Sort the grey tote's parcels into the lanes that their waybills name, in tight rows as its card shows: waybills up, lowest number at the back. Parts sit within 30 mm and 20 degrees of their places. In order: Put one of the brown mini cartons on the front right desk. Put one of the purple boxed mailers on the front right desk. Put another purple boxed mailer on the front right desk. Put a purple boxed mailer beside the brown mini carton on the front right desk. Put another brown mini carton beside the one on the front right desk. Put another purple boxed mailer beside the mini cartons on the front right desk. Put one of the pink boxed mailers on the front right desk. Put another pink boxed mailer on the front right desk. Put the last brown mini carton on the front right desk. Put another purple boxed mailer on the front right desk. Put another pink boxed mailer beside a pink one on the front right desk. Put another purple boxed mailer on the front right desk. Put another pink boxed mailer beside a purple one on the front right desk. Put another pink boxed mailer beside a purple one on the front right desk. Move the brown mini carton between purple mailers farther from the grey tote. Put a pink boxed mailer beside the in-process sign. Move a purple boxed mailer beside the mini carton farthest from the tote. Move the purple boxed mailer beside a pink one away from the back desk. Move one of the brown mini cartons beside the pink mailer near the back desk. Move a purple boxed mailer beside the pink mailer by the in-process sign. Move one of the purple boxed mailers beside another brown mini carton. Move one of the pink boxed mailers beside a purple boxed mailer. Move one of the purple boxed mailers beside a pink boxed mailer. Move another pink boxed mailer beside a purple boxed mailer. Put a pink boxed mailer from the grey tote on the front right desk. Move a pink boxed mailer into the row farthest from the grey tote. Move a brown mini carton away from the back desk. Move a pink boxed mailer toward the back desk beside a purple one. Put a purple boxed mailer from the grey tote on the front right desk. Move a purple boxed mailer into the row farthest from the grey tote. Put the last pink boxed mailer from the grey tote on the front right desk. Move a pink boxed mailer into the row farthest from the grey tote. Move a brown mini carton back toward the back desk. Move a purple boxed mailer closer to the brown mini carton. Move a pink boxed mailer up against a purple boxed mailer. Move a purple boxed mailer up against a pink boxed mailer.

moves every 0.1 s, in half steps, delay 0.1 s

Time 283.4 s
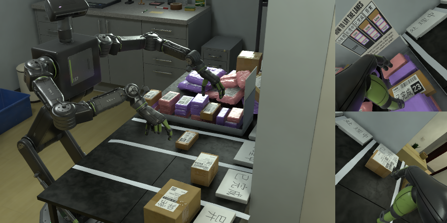C526 R487722637506600497590493457096t515490623i523603625m507604625r490540566l479539560e399679603 L553727749507600497410507543084t515503624i524404625m506404626r490460566l478461560e471670811

L498498499
hold
hold
hold
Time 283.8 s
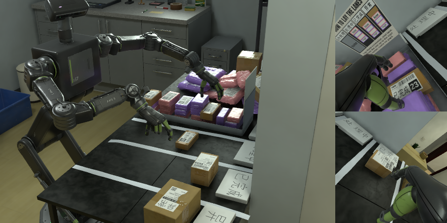C526 R487722637506600497590493457096t515490623i523603625m507604625r490540566l479539560e399679603 L553728749506600497410507542084t515503624i524404625m506404626r490460566l478461560e471670811

hold
L497496501
hold
L498496499
